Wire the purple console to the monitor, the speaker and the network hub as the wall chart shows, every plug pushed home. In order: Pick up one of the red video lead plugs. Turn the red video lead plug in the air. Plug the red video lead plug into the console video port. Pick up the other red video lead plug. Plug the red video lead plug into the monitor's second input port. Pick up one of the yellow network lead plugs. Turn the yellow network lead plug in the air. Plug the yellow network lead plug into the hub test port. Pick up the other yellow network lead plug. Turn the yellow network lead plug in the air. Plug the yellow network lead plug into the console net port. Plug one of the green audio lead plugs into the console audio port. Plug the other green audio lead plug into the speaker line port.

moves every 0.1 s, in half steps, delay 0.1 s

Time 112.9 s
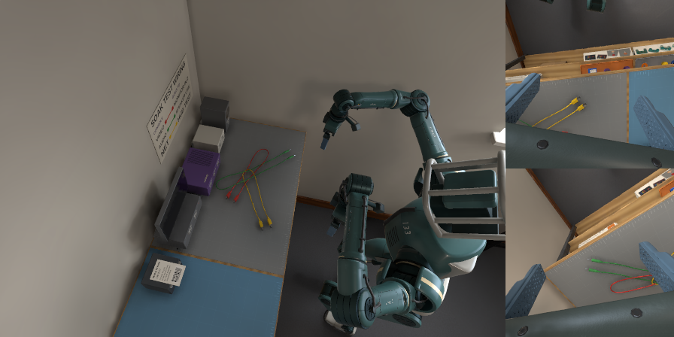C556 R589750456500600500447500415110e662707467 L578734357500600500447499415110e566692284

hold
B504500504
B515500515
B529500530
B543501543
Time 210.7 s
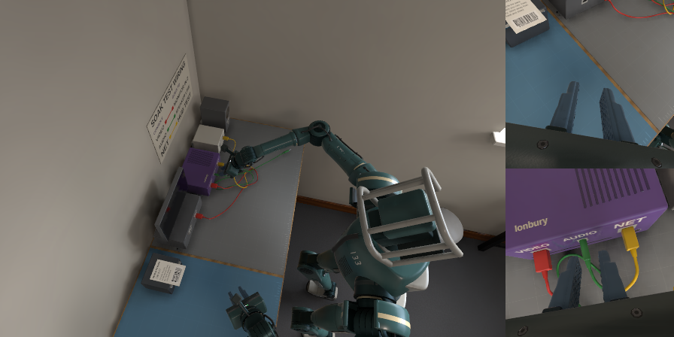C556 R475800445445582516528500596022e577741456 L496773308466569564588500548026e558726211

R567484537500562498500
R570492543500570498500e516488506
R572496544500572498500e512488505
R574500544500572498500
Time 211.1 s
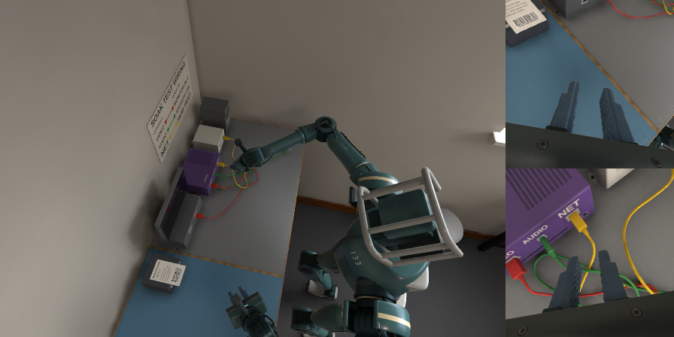C556 R490796452457582537565501576022e582739459 L496773308466569564588500548026e558726211

R574502544497572497500
R576502543497572497500
R576502541498572499500
R575502539500572498500
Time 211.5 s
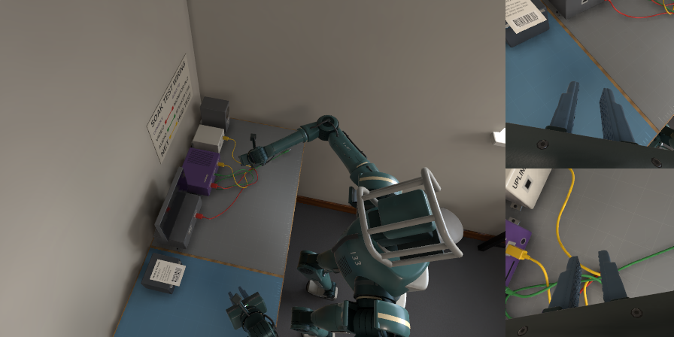C556 R506796461482584552595501532022e585739460 L496773308466569564588500548026e558726211

R576500541500572498500
R578500541498572499500e516498506 Le500502500
R575502537498570500500e518498508
R575504537498572500500e518502508
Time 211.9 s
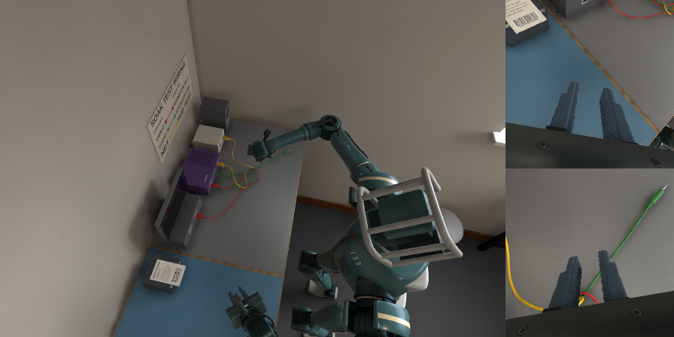C556 R522796470511584553598500479022e588739462 L496773308466569564588500548026e558726211

R572510536498570500500
R565514532498562500500
R556516528500552500500
R540514519500538500500
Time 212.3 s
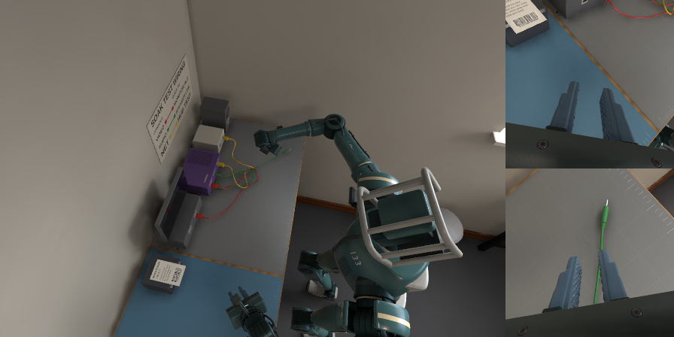C556 R537798477534585539575500434022e593740464 L496773308466569564588500548026e558726211

R525510510500524500500
R512504505500512500500
hold
hold
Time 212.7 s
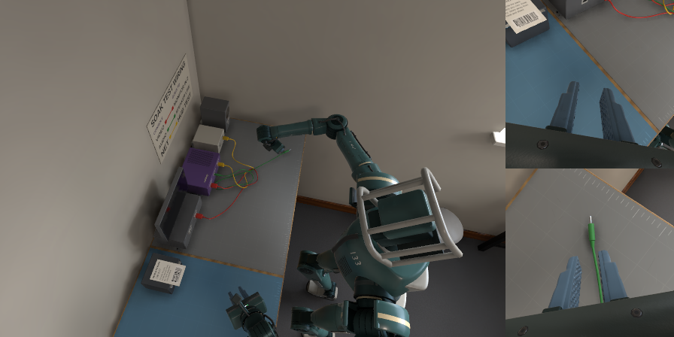C556 R544800480542585531560500420022e595741465 L496773308466569564588500548026e558726211

hold
R507510504500502498500
R517520510501506498500
R529536518503510495500
